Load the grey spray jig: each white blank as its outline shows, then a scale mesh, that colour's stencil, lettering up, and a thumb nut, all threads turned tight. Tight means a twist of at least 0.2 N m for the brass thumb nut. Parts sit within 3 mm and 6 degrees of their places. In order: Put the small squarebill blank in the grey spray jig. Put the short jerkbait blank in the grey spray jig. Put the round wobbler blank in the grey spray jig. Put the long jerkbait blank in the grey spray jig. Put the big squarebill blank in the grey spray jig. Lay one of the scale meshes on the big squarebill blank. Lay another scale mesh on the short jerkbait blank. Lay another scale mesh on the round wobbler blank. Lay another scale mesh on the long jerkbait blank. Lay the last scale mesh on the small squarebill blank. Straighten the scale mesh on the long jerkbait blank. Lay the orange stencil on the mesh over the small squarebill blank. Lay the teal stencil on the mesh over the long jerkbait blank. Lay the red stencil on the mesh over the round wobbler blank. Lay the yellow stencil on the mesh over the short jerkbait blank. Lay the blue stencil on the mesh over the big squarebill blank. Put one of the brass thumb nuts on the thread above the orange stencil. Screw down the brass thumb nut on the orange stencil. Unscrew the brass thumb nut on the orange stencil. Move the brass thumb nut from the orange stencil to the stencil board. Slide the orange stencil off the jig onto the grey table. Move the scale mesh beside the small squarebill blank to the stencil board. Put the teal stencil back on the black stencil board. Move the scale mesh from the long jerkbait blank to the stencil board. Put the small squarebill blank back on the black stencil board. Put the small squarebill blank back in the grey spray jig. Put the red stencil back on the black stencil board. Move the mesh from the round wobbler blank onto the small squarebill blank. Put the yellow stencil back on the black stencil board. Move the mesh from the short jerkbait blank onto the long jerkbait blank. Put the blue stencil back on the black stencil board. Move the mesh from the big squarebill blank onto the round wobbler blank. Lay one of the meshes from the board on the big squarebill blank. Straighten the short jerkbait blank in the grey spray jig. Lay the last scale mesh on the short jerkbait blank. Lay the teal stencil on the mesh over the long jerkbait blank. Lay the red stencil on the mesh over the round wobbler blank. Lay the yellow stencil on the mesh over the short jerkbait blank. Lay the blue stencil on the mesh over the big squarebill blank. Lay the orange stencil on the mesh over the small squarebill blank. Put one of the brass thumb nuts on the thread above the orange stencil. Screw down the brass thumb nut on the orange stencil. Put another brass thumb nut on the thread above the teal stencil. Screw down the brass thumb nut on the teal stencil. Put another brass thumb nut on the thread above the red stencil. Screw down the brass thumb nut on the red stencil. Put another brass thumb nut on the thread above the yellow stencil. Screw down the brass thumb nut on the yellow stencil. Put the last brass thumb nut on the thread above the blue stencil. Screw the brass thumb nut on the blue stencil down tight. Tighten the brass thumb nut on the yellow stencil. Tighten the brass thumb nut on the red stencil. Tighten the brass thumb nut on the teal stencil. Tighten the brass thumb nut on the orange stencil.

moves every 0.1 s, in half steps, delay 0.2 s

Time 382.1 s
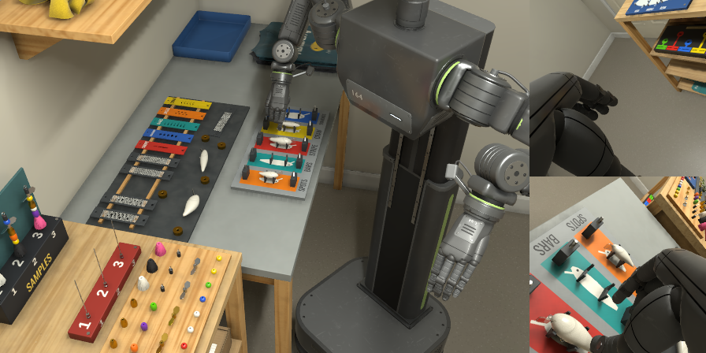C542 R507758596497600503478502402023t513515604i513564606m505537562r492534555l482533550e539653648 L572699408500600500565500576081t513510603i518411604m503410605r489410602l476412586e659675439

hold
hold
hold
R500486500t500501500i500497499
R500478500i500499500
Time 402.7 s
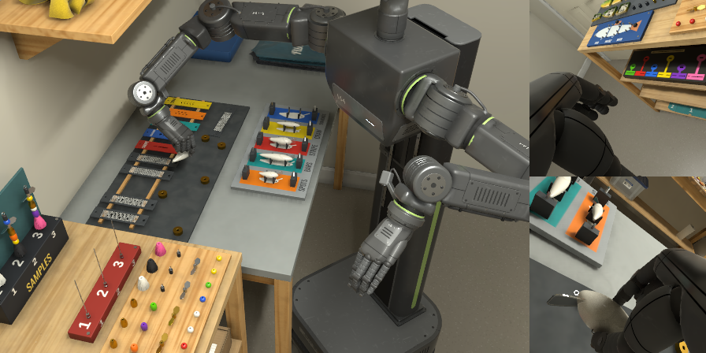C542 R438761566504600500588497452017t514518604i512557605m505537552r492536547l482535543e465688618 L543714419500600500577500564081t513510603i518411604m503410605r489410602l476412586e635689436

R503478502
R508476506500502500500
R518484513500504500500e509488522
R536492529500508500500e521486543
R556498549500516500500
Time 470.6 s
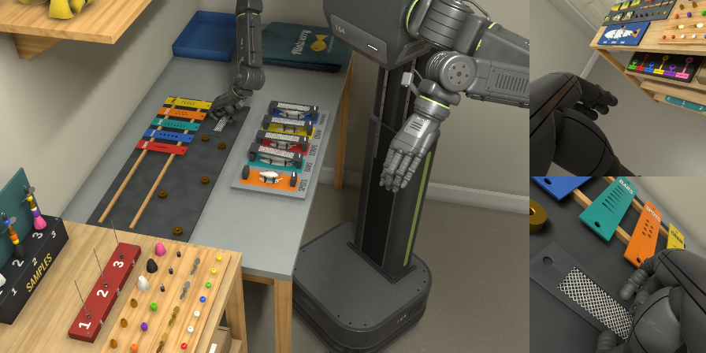C542 R461785631501600500405501532022t514515591i514561592m505537562r491533555l482533550e488688677 L559686458500600500569500572081t513510603i518411604m503410605r489410602l476412586e648661484

Rt501505499m500500497
Rm500500497r500500498l501500498
Rt500504499r500500498
R500500500m500500497r500500498
hold
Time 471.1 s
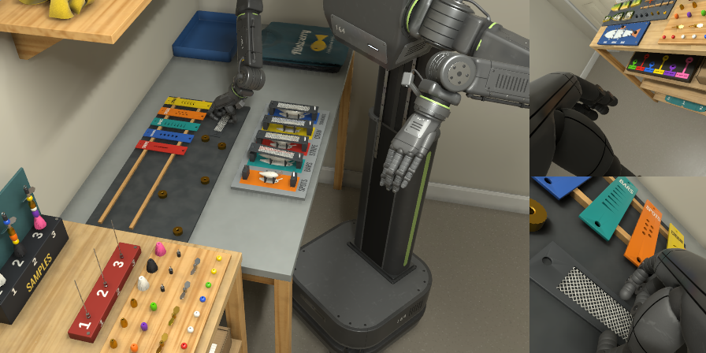C542 R461785631501600500405501532021t514516591i514561591m505537558r491533552l482533547e488689677 L559686458500600500569500572081t513510603i518411604m503410605r489410602l476412586e648661484

Rr500501498l500501499
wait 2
R502498501
R502494501
R500486503
R500480503t501505499i501494498m500501499r500501499l500501499
R500478503
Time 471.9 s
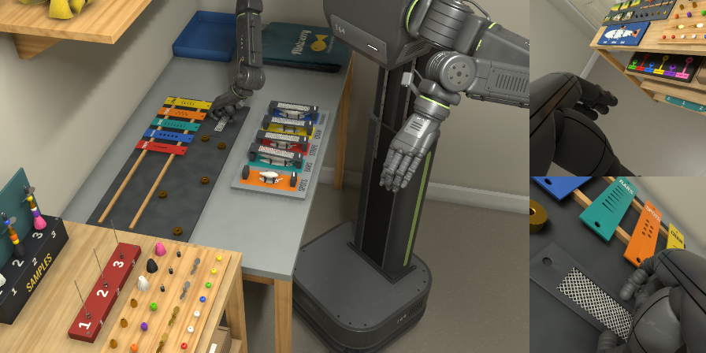C542 R461785631501600500405501532021t514516591i514561592m505537556r492534550l482534545e488688677 L559686458500600500569500572081t513510603i518411604m503410605r489410602l476412586e648661484

R502478501m500500498r500501498l500501498
R502484501
hold
hold
hold
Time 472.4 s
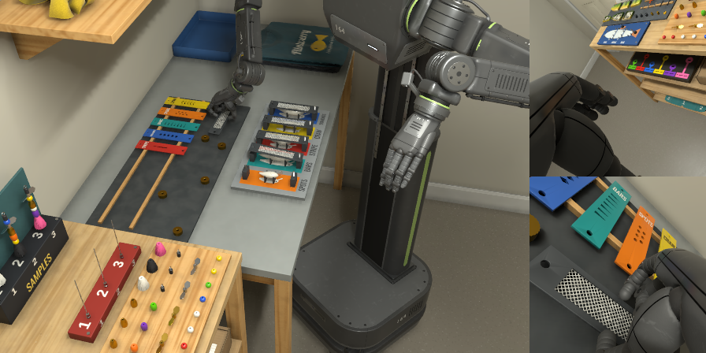C542 R461781631501600500405501532021t514516591i514561592m505537554r492535548l482535543e487685678 L559686458500600500569500572081t513510603i518411604m503410605r489410602l476412586e648661484

R500484500
R501466498500496500500
R509444487499486502500
R521430475499472502500
R536434454497456500500
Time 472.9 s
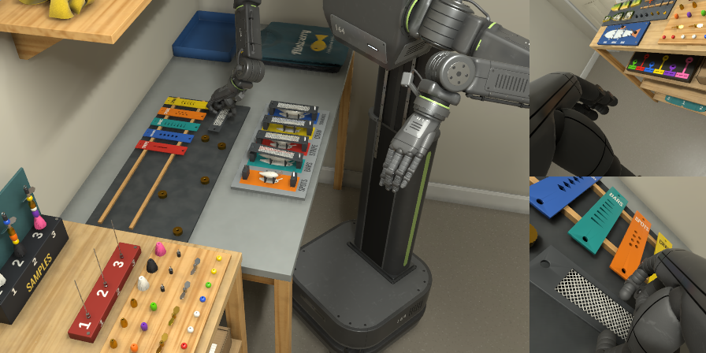C542 R461776630501600500404501529021t514516591i514561592m505537553r492535548l482535543e486682680 L559686458500600500569500572081t513510603i518411604m503410605r489410602l476412586e648661484

R549444437497444500500
R554460426496438499500
R556472424496434499500
R556482424496432499500
R556488424496430499500
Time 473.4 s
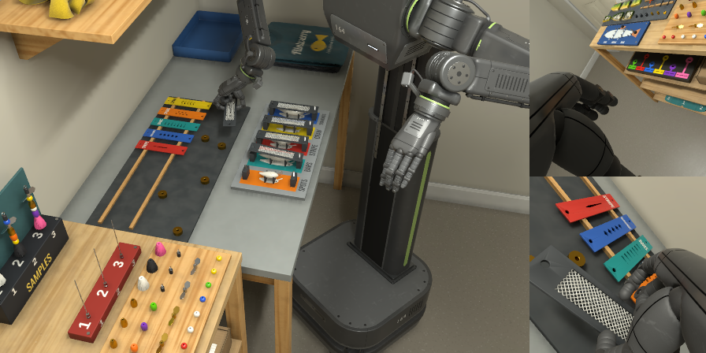C542 R470765617501600498400501491021t514516591i514561592m505537553r492535548l482535543e486676681 L559686458500600500569500572081t513510603i518411604m503410605r489410602l476412586e648661484

R554494426496428499500
R554498426497428498500
R554500426497428498500
R556498424497430498500
R557498423497430498500
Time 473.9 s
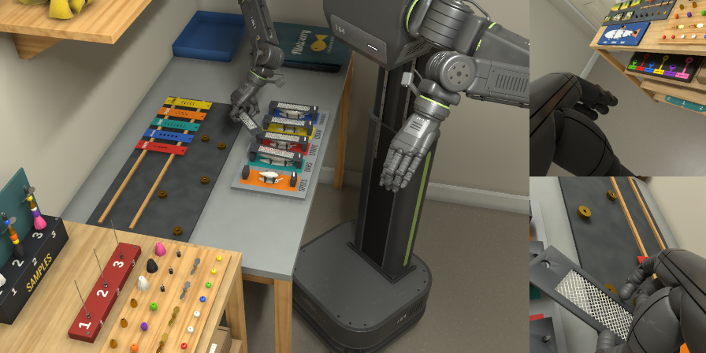C542 R482763601503600497419501442021t514516591i514561592m505537553r492535548l482535543e486680680 L559686458500600500569500572081t513510603i518411604m503410605r489410602l476412586e648661484

R556500420497430498500e483534465
R559502417496432495500e478538456
R560504415498436496500e476544445
R555512421498446496500
R549522434498456496500i500494498m500501499r500501499
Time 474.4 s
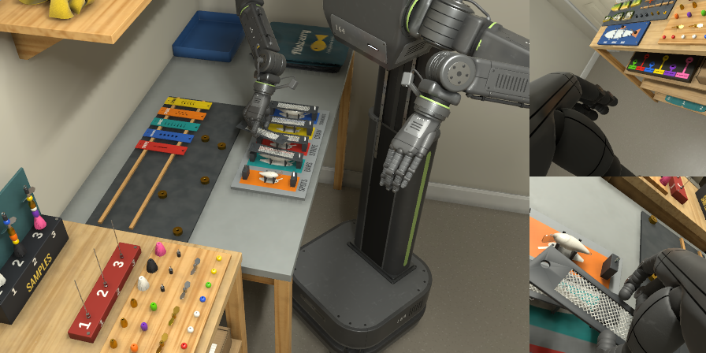C542 R495763584506600498457501410021t514516591i514561592m505537553r492535548l482535543e483688672 L559686458500600500569500572081t513510603i518411604m503410605r489410602l476412586e648661484

R532532456500472497500
R517532480
R506522495
hold
R502504501
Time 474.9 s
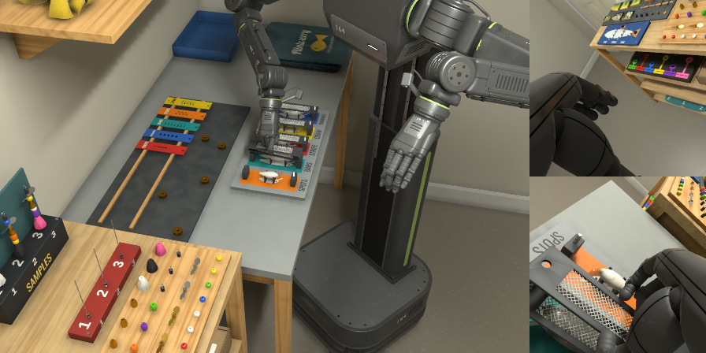C542 R501769575508600499476501403021t514516591i514561592m505538553r492536547l482535543e481696664 L559686457500600500569500572081t513510603i518411604m503410605r489410602l476412586e648661484

hold
hold
hold
R499500494
R496500485
R489500465498498499500
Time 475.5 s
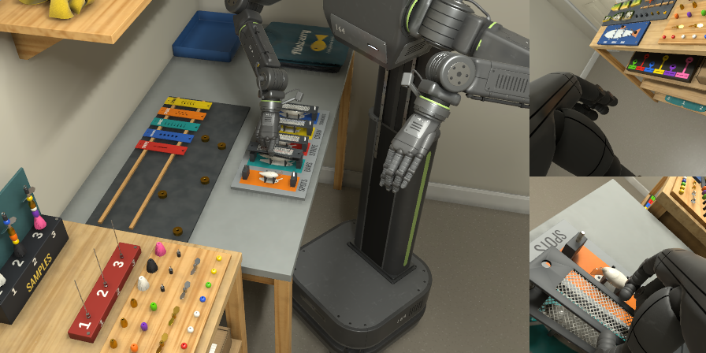C542 R501770575508600499476501403021t514516591i514561592m505538553r492536547l482535543e481696663 L559686457500600500569500572081t513510603i518411604m503410605r489410602l476412586e648661484

R485500447
R481502434498496499500
R483502433
R486500445
R491498461
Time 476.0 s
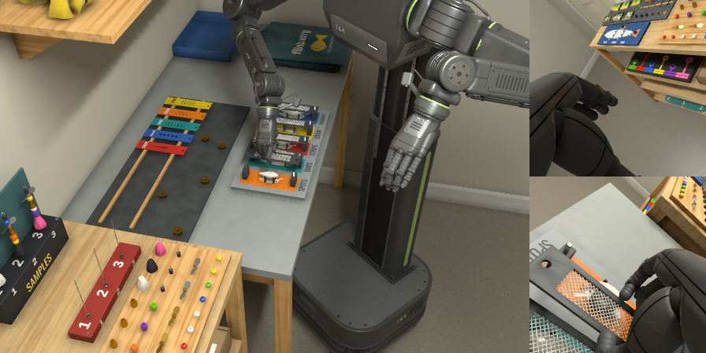C542 R498770565509600499478501403021t514516591i514561592m505538553r492536547l482535543e479700654 L559686458500600500569500572081t513510603i518411604m503410605r489410602l476412586e648661484

hold
R499500494497500500500
R500504500
R500508500
R500510500
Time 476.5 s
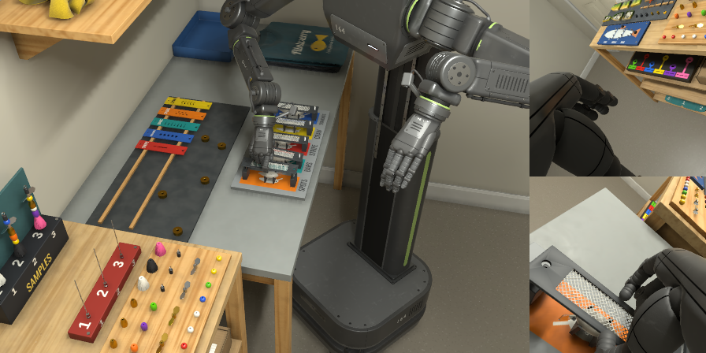C542 R497770558509600498478500402021t514516591i514561592m505538553r492536547l482535543e478702650 L559686458500600500569500572081t513510603i518411604m503410605r489410602l476412586e648661484

R502512501
R500514503
R500516503
R500516503
R500514503t500504499i501496499
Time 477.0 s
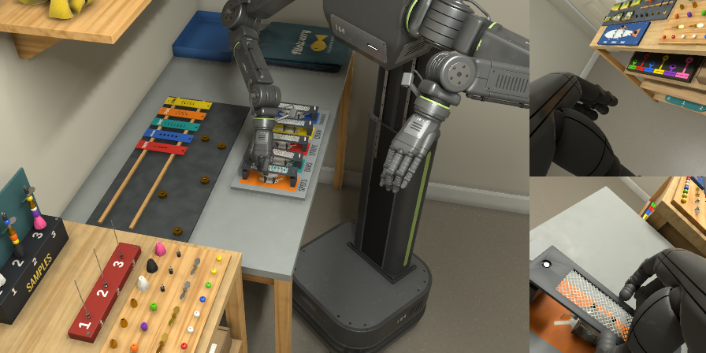C542 R497773558509600498478500402021t514516591i514561592m505538553r492536547l482535543e479703650 L559686457500600500569500572081t513510603i518411604m503410605r489410602l476412586e648661484

Rt500501500i500499500
R500504503500500497500t500499500i500501500
Rt500498500
Rt500497500i500503500
Rt497494500i499507500m500499504r500500501l500499503
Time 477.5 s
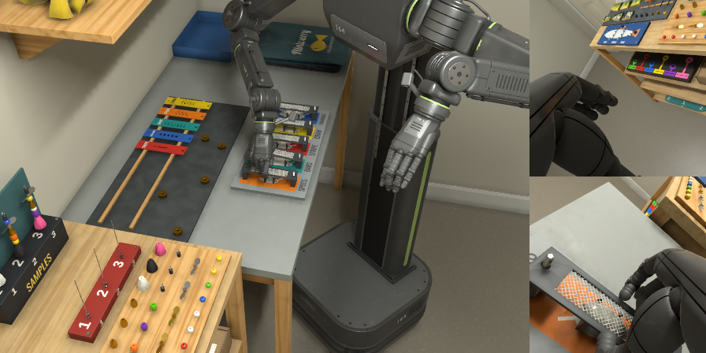C542 R497775558510600498478500402022t514515591i514561592m505538553r492536547l482535543e480704649 L559686458500600500569500572081t513510603i518411604m503410605r489410602l476412586e648661484

Rt497496500m500500505r500498505
Rt498498500m500500505r500499504l501498503
Rt501500500m500500505r500497504l501499504
R502490501t501499500i500502500m500499504r500498503
R502476501m500499504l500500503
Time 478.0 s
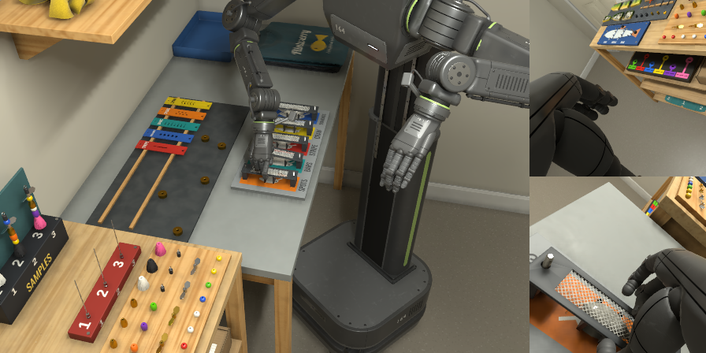C542 R497775558510599498478500402030t512510591i513568592m505538558r492534551l482533546e480704649 L559686458500600500569500572081t513510603i518411604m503410605r489410602l476412586e648661484

R503458512500500503500r500500502e486480512
R509442532501502506500
R519442559500504510500
R528454587499506514500r500501501
R529472596501504516500
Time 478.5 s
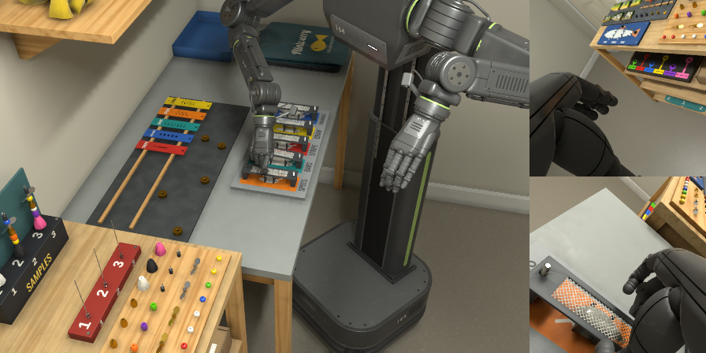C542 R498768561508600498478500403032t513509591i513570592m505536562r492533554l482533550e478700654 L559687457500600500569500572081t513510603i518411604m503410605r489410602l476412586e648661484

R526486583502504511500
R517498555501502506500
R509512529
R503516512
hold
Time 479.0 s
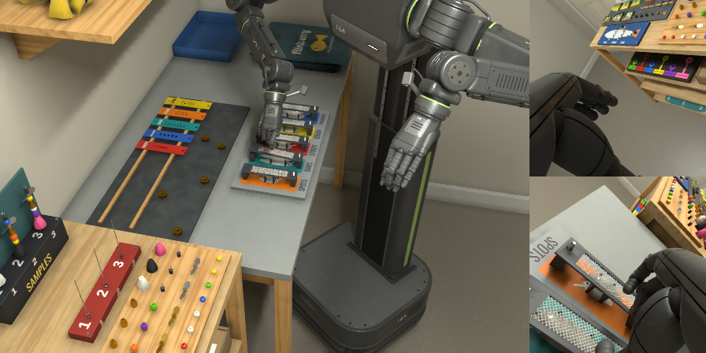C542 R502763577500600498475498403032t513509591i513570592m505536562r492534555l482533550e483695667 L559686458500600500569500572081t513510603i518411604m503410605r489410602l476412586e648661484

R500506503
hold
hold
hold
hold
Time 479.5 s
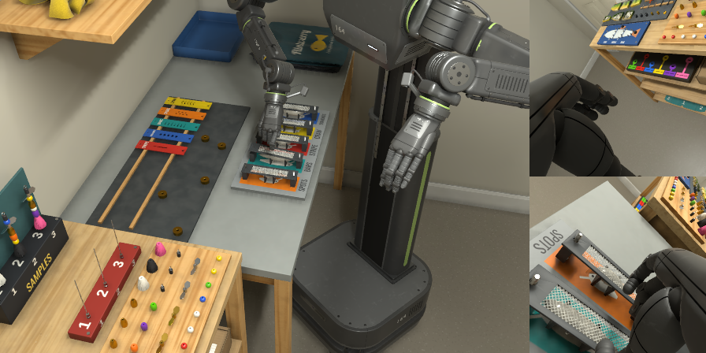C542 R502766578500600498475498403032t513509591i513570592m505536562r492534555l482533550e483695667 L559686458500600500569500572081t513510603i518411604m503410605r489410602l476412586e648661484

Rt500499503i500502504m500500504
Rt501494509i502509511m499504519
Rt501487512i504515512m499523536
Rt499483508i506515507m500544537
Rt500488504i505507503m501547523
Rt500494500i503503500m501531506
Rt500497500i502501500m501516500
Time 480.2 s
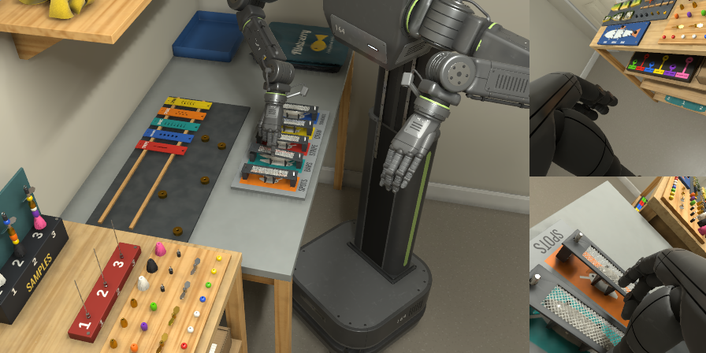C542 R502766578500600498475498403070t513494603i517587604m505566603r492534555l482533550e483695667 L559686458500600500569500572081t513510603i518411604m503410605r489410602l476412586e648661484

hold
hold
hold
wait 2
R503506500500500503500t500506501i500496501m500498500
R503510500502502507500t500511501i500490501m500493500
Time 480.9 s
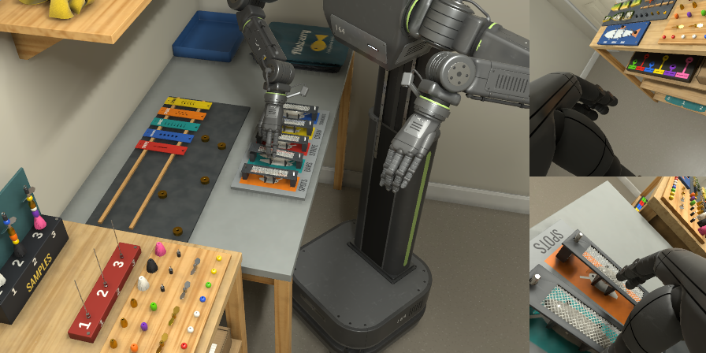C542 R502766578500600498475498403081t513489603i520589604m506590605r492534555l482533550e483695667 L559686458500600500569500572081t513510603i518411604m503410605r489410602l476412586e648661484

R504516501503502510500t500515501i500485501m500488500
R504516501503502510500t500513500i500487500m500488500
R504518501503502510500t500505500i500495500m500488500
R503518500503502510500t500505500i500495500m500495500
R502518501m500495500
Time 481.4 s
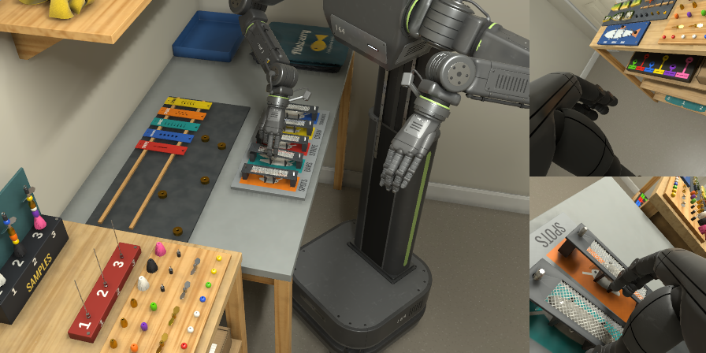C542 R502769577494600500474499404056t513506604i520573605m505576605r492534555l482533550e485699665 L559686458500600500569500572081t513510603i518411604m503410605r489410602l476412586e648661484

R502516501t500506500i500499500m500501500
R502512501t500509500i500498500m500498500r500500499l500500499
R502508501t500503500i500497500m500495500r500500501l500500501
Rt500504500i500495500m500495500
R500502503498500499500t500503500i500495500m500495500l500500501
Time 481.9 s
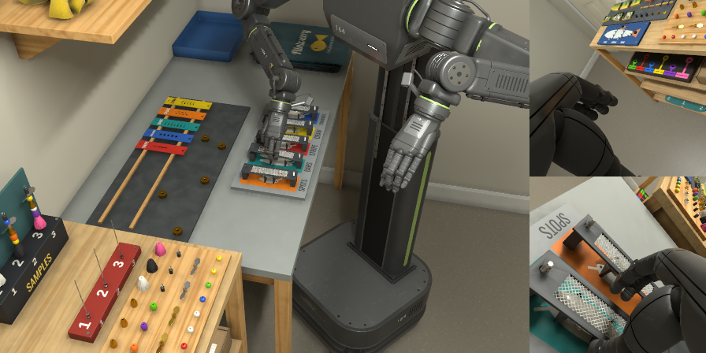C542 R502772577491600501473499404044t513514605i520569605m505571605r492534555l482533549e486701664 L559686458500600500569500572081t513510603i518411604m503410605r489410602l476412586e648661484

R500500503i500495500m500495500
Rt500504500i500495500m500495500
Rt500504500i500495500m500495500
Rt500501500i500495500m500495500
Rt500499500i500494500m500495500
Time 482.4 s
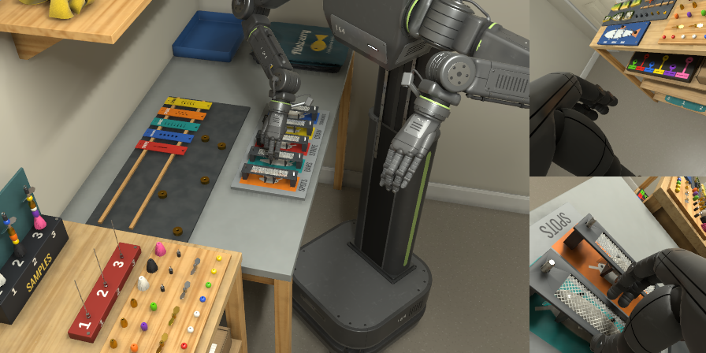C542 R502772577492600501473499404033t513517605i520562605m505563605r492534556l482533551e486701665 L559686458500600500569500572081t513510603i518411604m503410605r489410602l476412586e648661484

Ri500499500m500495500
Ri500501500m500495500
Rm500495500
Rt500504499i500497499m500499499r500500499
R500500503t500509499i499494499m500497499r500500498l500500498
R500496503t501511498i499493499m500495498r500500497l501500498
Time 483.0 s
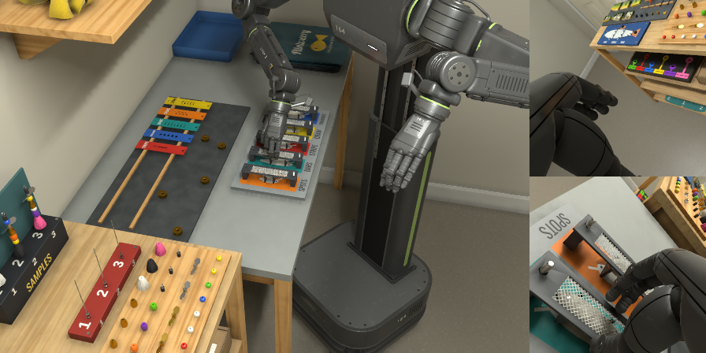C542 R502772577492600501473498404031t513516605i520560605m505558606r492534556l482533551e486701665 L559686457500600500569500572081t513510603i518411604m503410605r489410602l476412586e648661484

R500490503t501510498i499494499l501500498
R500486503t501509498r500500497l501500498
R500482503l500500498
R500480503r500500498l500500498
R502482501t500504499i500496499m500496499r500500498l500500498
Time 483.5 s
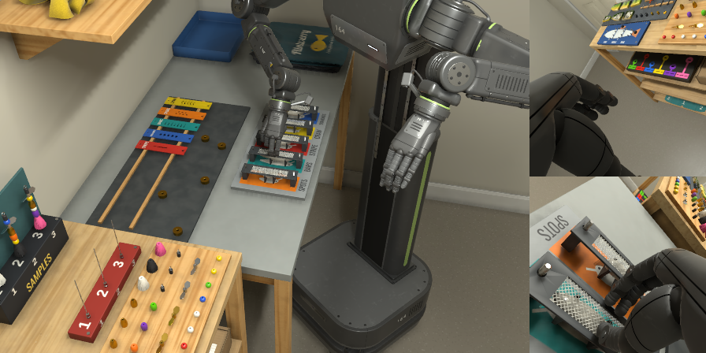C542 R502770577492600501473499404013t514528602i519553604m505553604r492534552l483533547e486700665 L559686457500600500569500572081t513510603i518411604m503410605r489410602l476412586e648661484

R502488501t499496502i501501501m500499501r499500504l500500503
Rt499498502i501499501m500498501l500500504
Rt499499502m500498501
Ri500497501m500496501
Rt500504500i500496500m500496500
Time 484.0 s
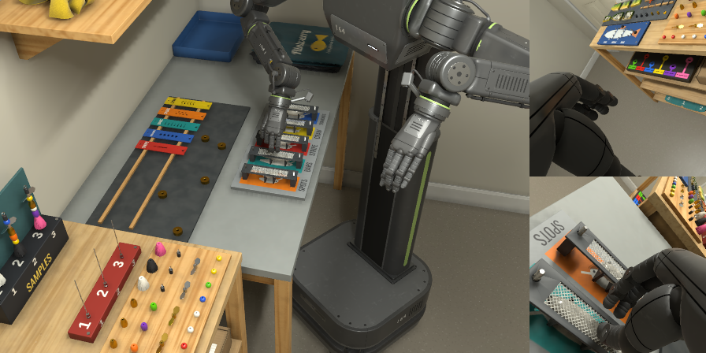C542 R502768577492600501473499404012t513527604i520551605m505550605r491533555l482533550e485699665 L559686458500600500569500572081t513510603i518411604m503410605r489410602l476412586e648661484

Rt500504500i500495500m500496500
Rt500504500i500494500m500495500
Rt500504500i500495500m500495500
Rt500499500i500499500m500502500
R502490501t500492500i500511500m500511500
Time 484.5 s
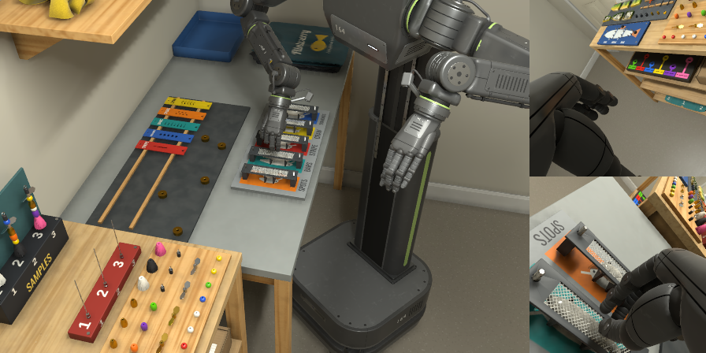C542 R502768577492600501473499404000t513532604i520544606m505543605r491534555l482533550e485699665 L559686458500600500569500572081t513510603i518411604m503410605r489410602l476412586e648661484

R500476503t500486500i501517500m500517500
R489472502t500482500i500520500m500519500
R472476504t500485500i500516500m500515500
R438484504i499509500
R399492505498500499500
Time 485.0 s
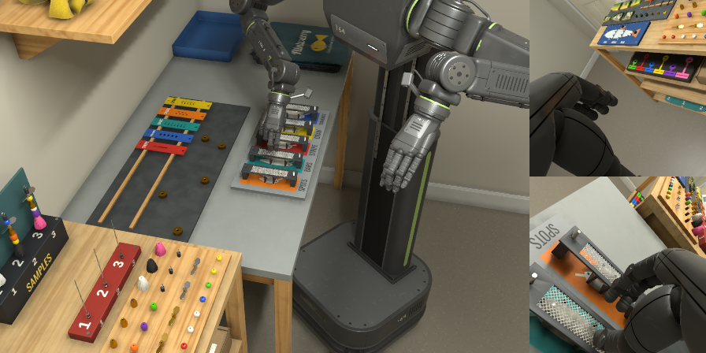C542 R501764577492600501473499404037t513515604i520564606m506564605r491534555l482533550e484697666 L559686458500600500569500572081t513510603i518411604m503410605r489410602l476412586e648661484

R366498511500500497500m500502500
R345498518500500497500
R335498528500500497500
R336496541498498496500
R343496561
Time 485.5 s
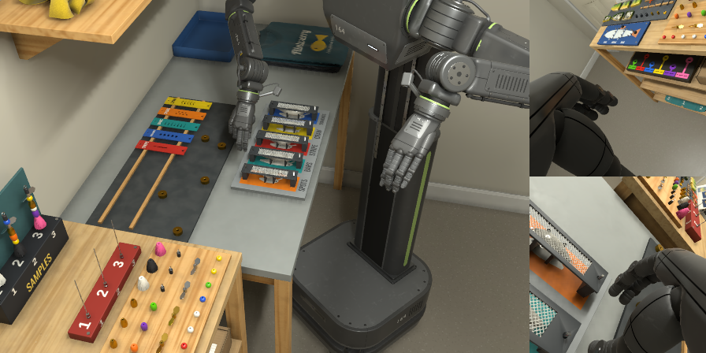C542 R473764579494600501474499403045t513511604i520568606m506568605r491534555l482533550e477685668 L559686458500600500569500572081t513510603i518411604m503410605r489410602l476412586e648661484

R355496579497500498500
R378496592497500498500
R401496598
R418496601498502499500
R431498618
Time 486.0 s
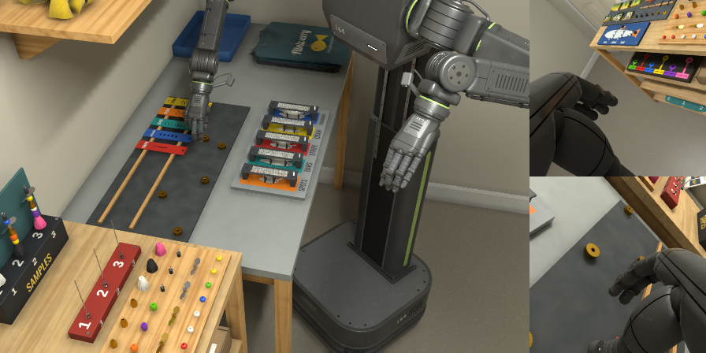C542 R444763595497600499475499403045t513511604i520568606m506568605r491534555l482533550e473672670 L559686458500600500569500572081t513510603i518411604m503410605r489410602l476412586e648661484

R439500637500500497500
R448504653497498498500
R455510656497498498500
R465524638
R474538613
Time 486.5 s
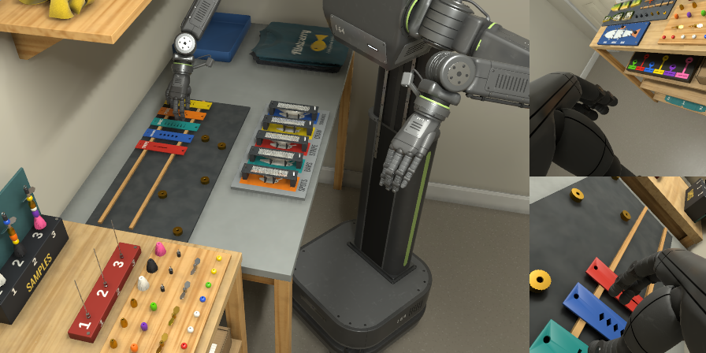C542 R431764624499600499475499403045t513511604i520568606m506568605r491534555l482533550e479670677 L559686458500600500569500572081t513510603i518411604m503410605r489410602l476412586e648661484

R486546574e508544493
R494544538e509548492
R501532516500500500500
hold
hold
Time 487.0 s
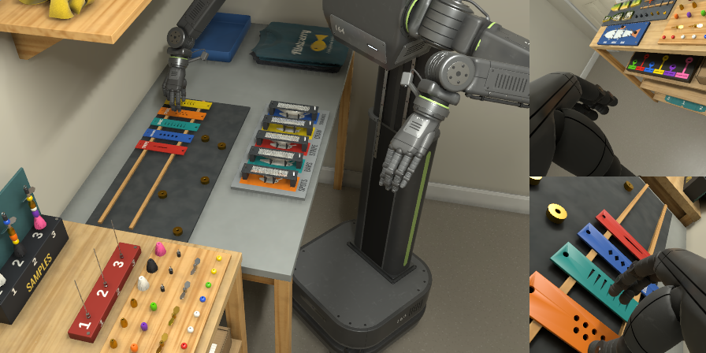C542 R427773639499600498475498403045t513511604i520568606m506568605r491534555l482533550e481678676 L559686458500600500569500572081t513510603i518411604m503410605r489410602l476412586e648661484

R503500500
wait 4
R503498500
hold
hold
hold
R499508502t500498500i500502500m500501500
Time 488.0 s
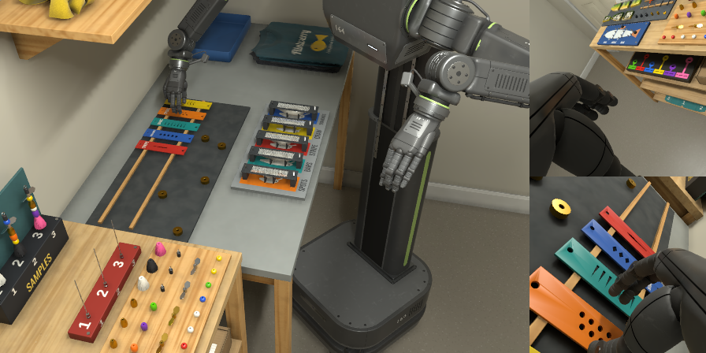C542 R427774639499600498475498403045t513511604i520568606m506568605r491534555l482533550e481678676 L559686458500600500569500572081t513510603i518411604m503410605r489410602l476412586e648661484

R499518504500502500500
R499526504
R500528503
R502526501
R503522500e507528490
R502516501e508524493
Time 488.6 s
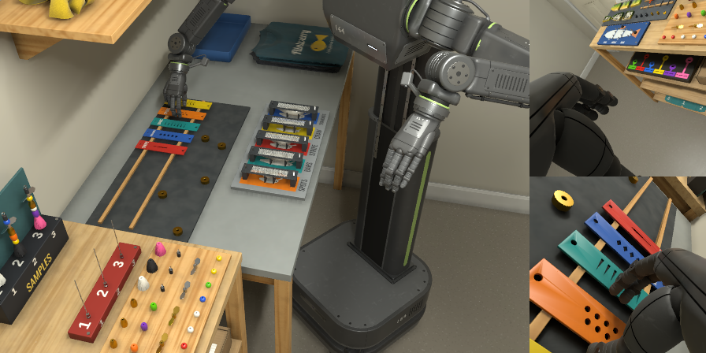C542 R426778640500600498474498403048t513509604i520570606m506569605r491534555l482533550e481683674 L559686458500600500569500572081t513510603i518411604m503410605r489410602l476412586e648661484

Rt500504500i500498500m500497500e505518496
R502504501500500500500t500506500i500496500m500495500
R502500501498500499500i500496500
Rt500505500i500495500m500495500
Rt500504500i500495500m500495500
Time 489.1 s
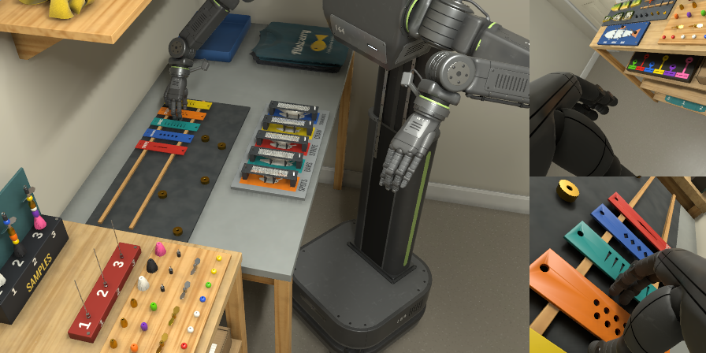C542 R426781640500600498474498403041t513513604i520567606m506566605r491534555l482533550e482686673 L559686458500600500569500572081t513510603i518411604m503410605r489410602l476412586e648661484

Rt500504500i500494500m500495500
Rt500499500i500494500m500501500
Rt500504499i500498499m500499499
Rt500510499i500497499m500497499r500501498l500500498
Rt501515498i499496499m499494499r500500497
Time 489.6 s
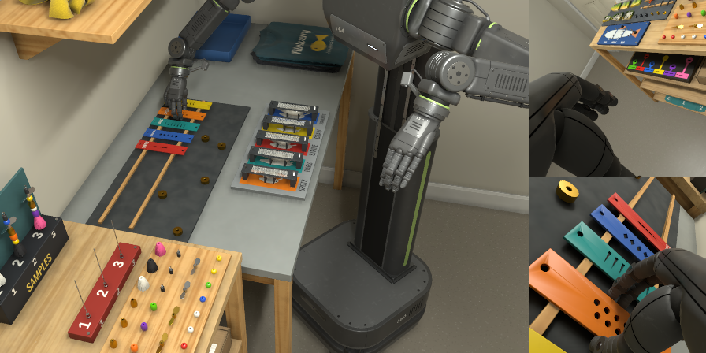C542 R426781640500600498474498403036t513513605i520561606m506563605r491534555l482533550e482687672 L559686458500600500569500572081t513510603i518411604m503410605r489410602l476412586e648661484

Rt501513498i499495499l501500498
R503490500i499493499m500493498r500500498l501501498e501498506
R503476500t501512498r500500498e507488515
R504454488r500500498l500500498e502468524
R506432468e500446530
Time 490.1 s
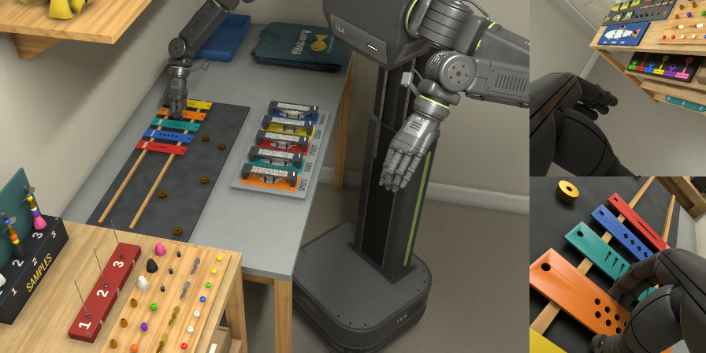C542 R427780640500600498474498403034t513516604i520562605m505562605r491534552l482534547e482686673 L559686458500600500569500572081t513510603i518411604m503410605r489410602l476412586e648661484

R513424432r500500498l500500498
R522430392
R533446363
R544462346r500501498l500501498
R553474343498500499500
